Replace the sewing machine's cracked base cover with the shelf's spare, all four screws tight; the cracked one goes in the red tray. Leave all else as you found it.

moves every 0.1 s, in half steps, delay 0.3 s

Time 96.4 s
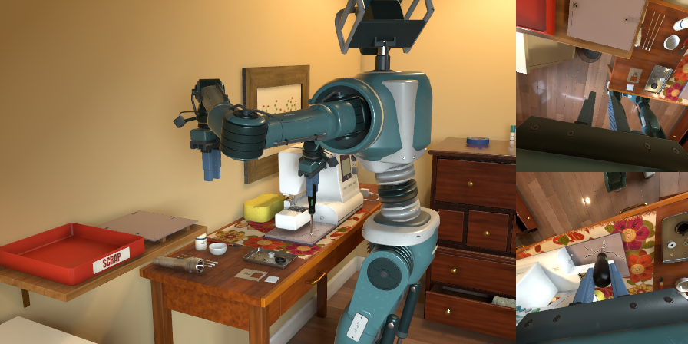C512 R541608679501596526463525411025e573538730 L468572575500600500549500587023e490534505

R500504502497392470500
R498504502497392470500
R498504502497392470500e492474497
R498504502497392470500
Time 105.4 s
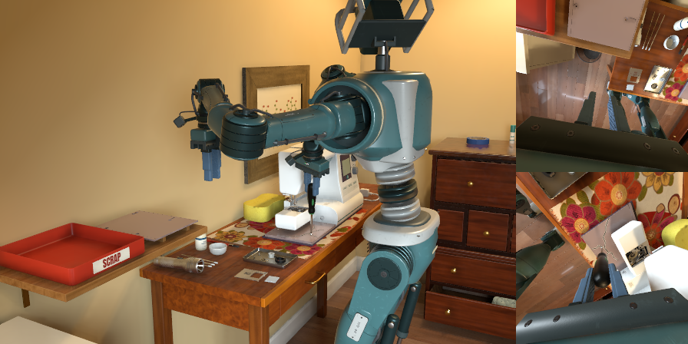C512 R541608679502597526421485560025e564516723 L468572575500600500549500587023e490534505

R498498500502584524500
R500500502503602528500
R500500502501604528500e509514507
R500498500501606528500
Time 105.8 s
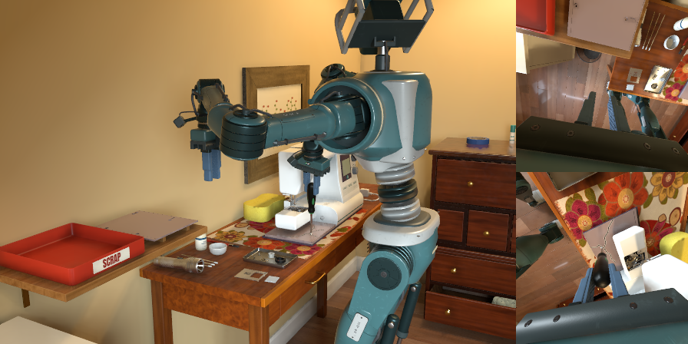C512 R540608679501597526438480576025e565517724 L468572575500600500549500587023e490534505

R500498500503606530500
R500500502503606530500
R500500502501606530500
R500500500501606528500
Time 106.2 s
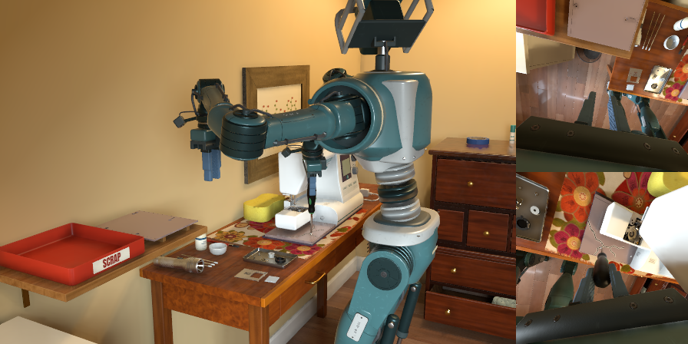C512 R540608679501596526515474595025e567521726 L468572575500600500549500587023e490534505

R502500500501606528500e509518505
R502500500503606530500
R502500500503606530500
R502500500501606528500
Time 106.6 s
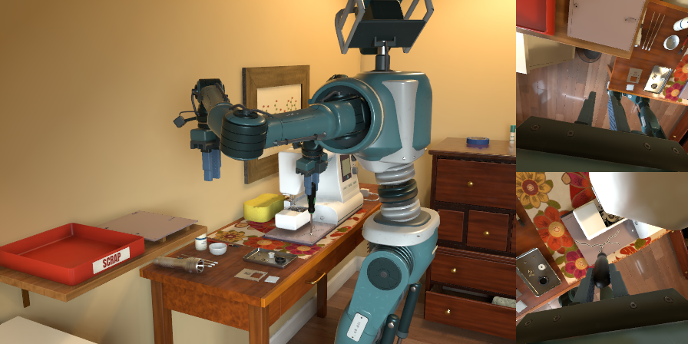C512 R541608680502597526577482562025e569525728 L468572575500600500549500587023e490534505

R502500500501606528500e508520503
R500500498503606530500
R500500498503606530500
R502500498503606528500e506522503
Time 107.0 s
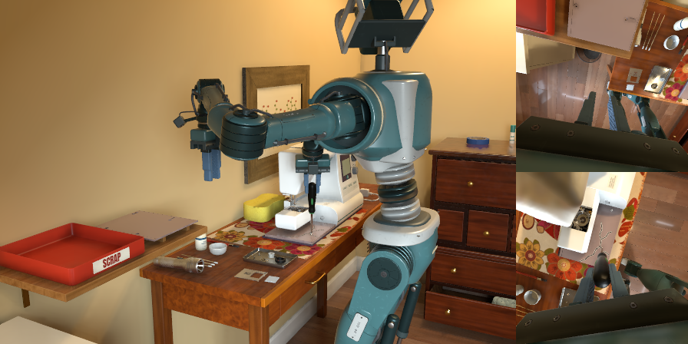C512 R541608680502597526597504477025e572531729 L468572575500600500549500587023e490534505

R502500500503606528500e502508502
R500500500503606530500
R500500498503606530500e504516502
R500500498501606528500
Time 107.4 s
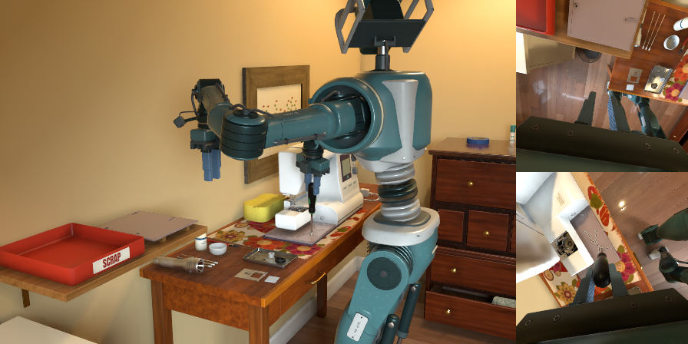C512 R541608679502597526549522415025e573535729 L468572575500600500549500587023e490534505

R500500498501604528500
R500500498503606528500e504520500
R500500498503606530500
R498500498503606530500
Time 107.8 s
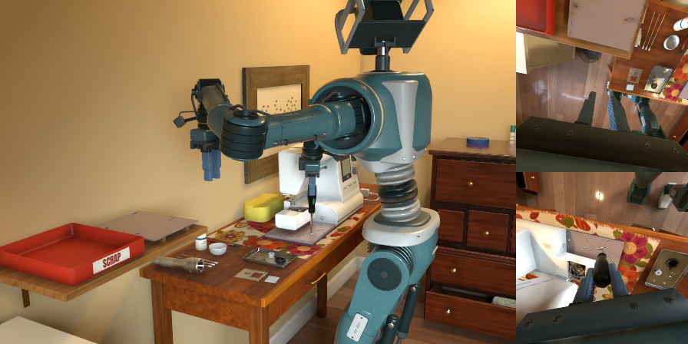C512 R541608679501597526469525408025e574539730 L468572575500600500549500587023e490534505

R500500500503606528500e506520501
R500500500501606528500
R500500500502598526500
R500504500501562516500
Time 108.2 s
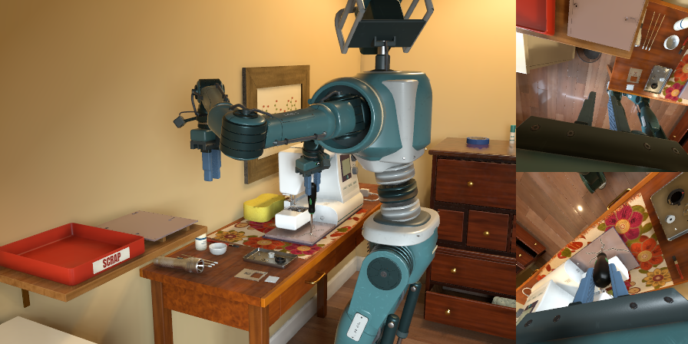C512 R541608679501597526409512461025e575544730 L468572575500600500549500587023e490534505

R500508500501522506500
hold
R500506502
hold
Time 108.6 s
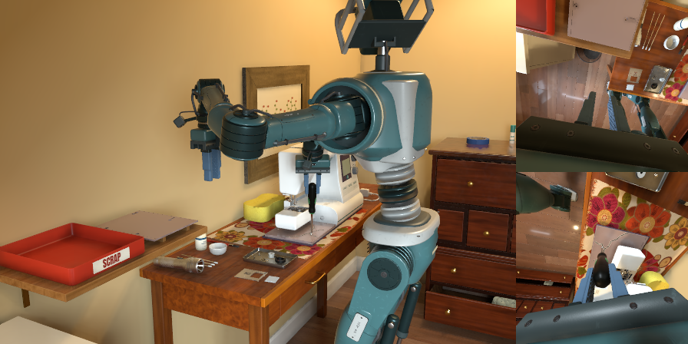C512 R541608679502596526400500507025e576547729 L468572575500600500549500587023e490534505

hold
R500502500
R502496498
R500496498
hold
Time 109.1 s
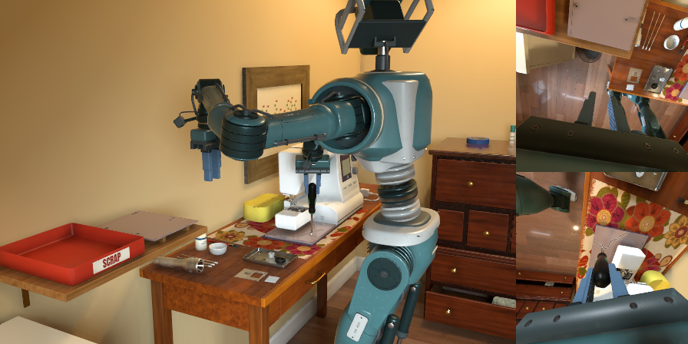C512 R541608679502596526400500507025e576547729 L468572575500600500549500587023e490534505

R498500500500500500500
hold
hold
hold
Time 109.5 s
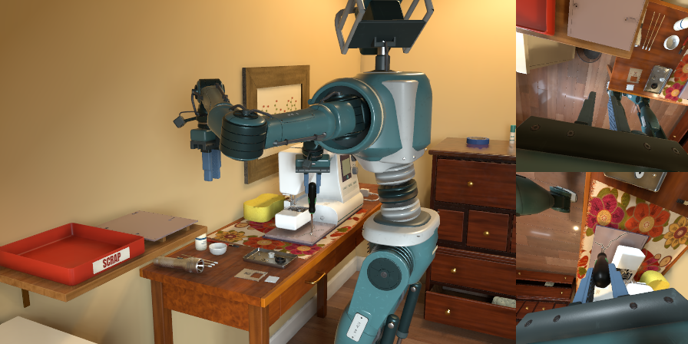C512 R541608679502597526400500507025e576547729 L468572575500600500549500587023e490534505

hold
R500498502
R500500502
R500504502
R500508504
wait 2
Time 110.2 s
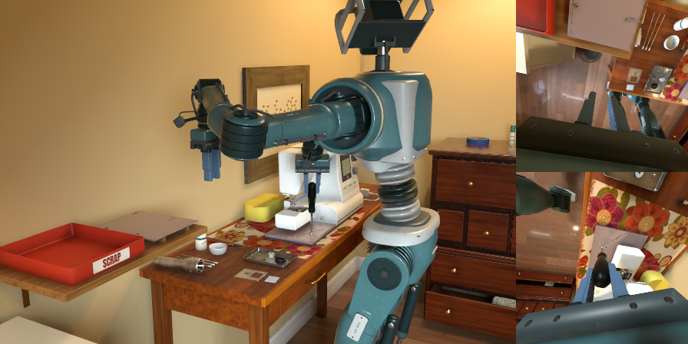C512 R541608679501597526400500507025e577547729 L468572575500600500549500587023e490534505

R500504500499456488500e494486501
R500504500498412476500
R502504500497394472500
R502504500497392472500
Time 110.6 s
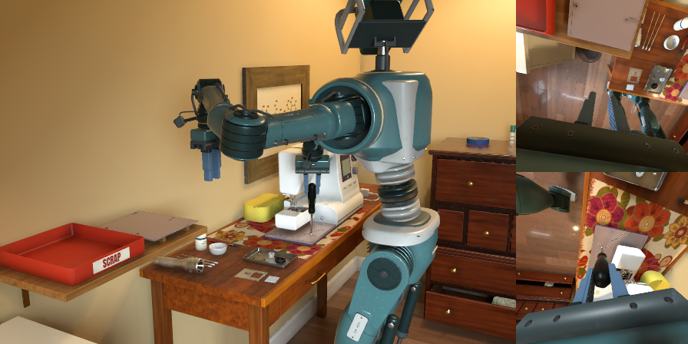C512 R541608679501597526400500507025e577547730 L468572575500600500549500587023e490534505

R500504502497392472500e494476501
R500504502497394470500
R500504502497394470500
R500504502497392472500e492476497
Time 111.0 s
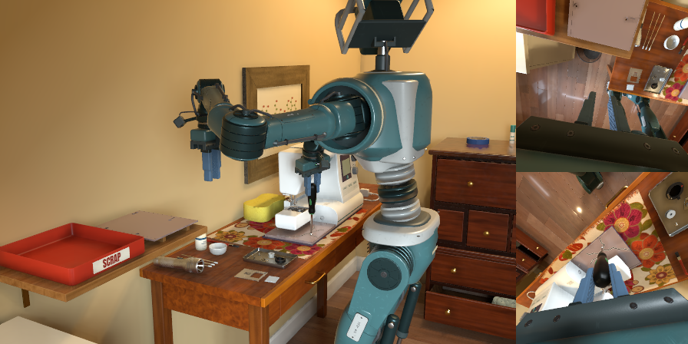C512 R541608679501596526429519433025e575541730 L468572575500600500549500587023e490534505

R500504502497392472500
R500504502497392470500
R500504502497392470500e492476497
R500504502497392470500
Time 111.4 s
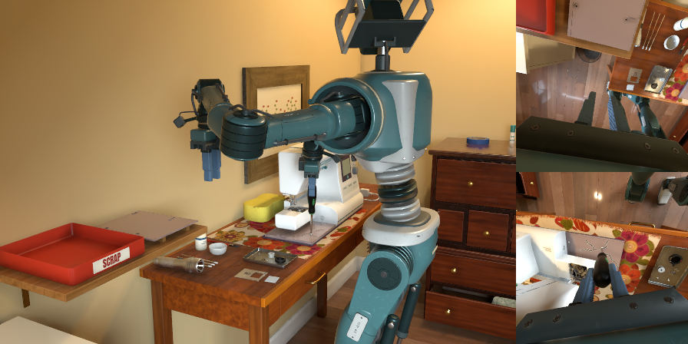C512 R541608679501596526503526404025e573536730 L468572575500600500549500587023e490534505

R498504502497392470500
R498504502497394470500
R498504502497394472500e491474495
R500504502497392472500
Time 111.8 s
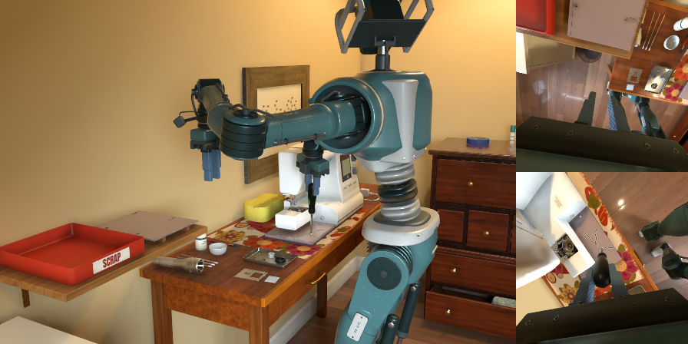C512 R541608679501596526576516437025e571531729 L468572575500600500549500587023e490534505

R498504502497392470500
R498504502497392470500
R498504500497394472500
R500504500499394472500e485474489
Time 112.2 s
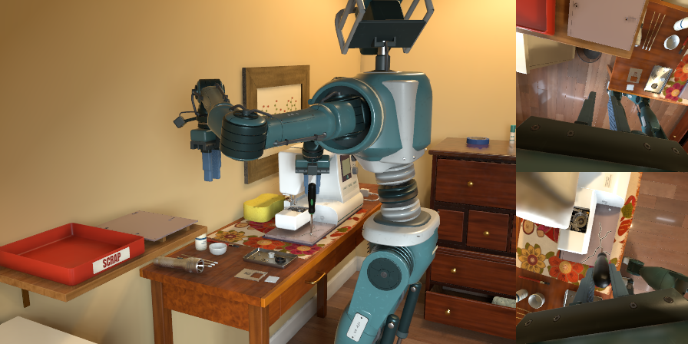C512 R541608680501597526600498501025e570527728 L468572575500600500549500587023e490534505

R498504500499392472500
R498504500497392470500
R498504500497392470500
R500504500497392472500
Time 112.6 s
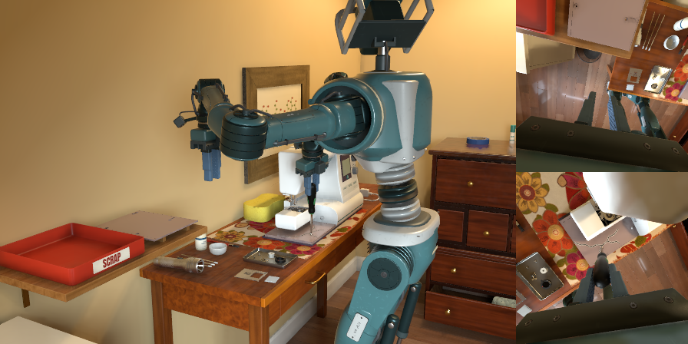C512 R541608679501597526558478578025e567521726 L468572575500600500549500587023e490534505

R500504500497394472500e491478491
R500504500497394472500
R500504500499392472500
R500504500500400474500
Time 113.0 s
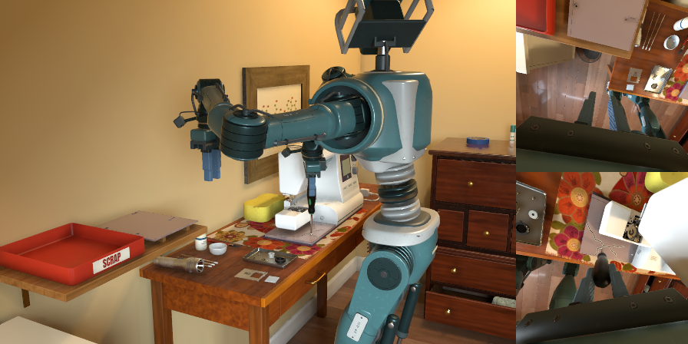C512 R541608679502597526480475595025e565516724 L468572575500600500549500587023e490534505

R500500502499436484500
R500496502500484496500
R498496502501540512500e504500504
R498498500502584522500
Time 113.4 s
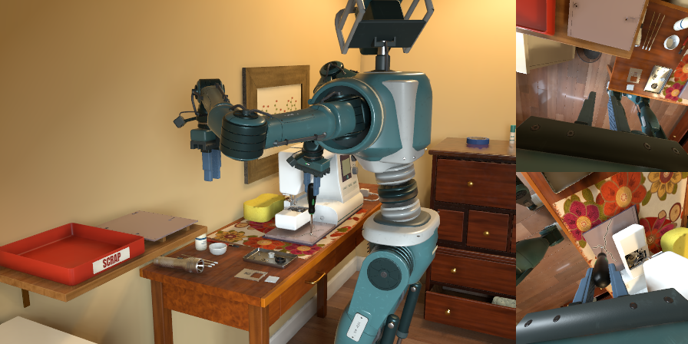C512 R541608679502597526421485560025e563513722 L468572575500600500549500587023e490534505

R498498500503602528500
R500500502503604530500e509516511
R500500502503606530500
R500500500501606528500
